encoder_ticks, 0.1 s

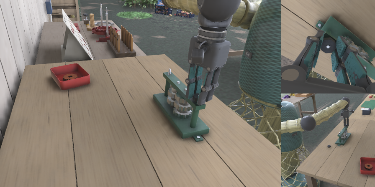R joints 103 -13 94 81 -78 -93 -121, 550 416 134, 0 0 -100, 58 -81 0, 27. Torso joints 520. Base. Camera 742 909 418, -6 -86 -50, -100 4 4
3217,1895,3122,2965,1159,988,673,27,520,0,0,2048

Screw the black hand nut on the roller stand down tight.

3229,1895,3111,2964,1173,999,969,1,520,0,0,2048
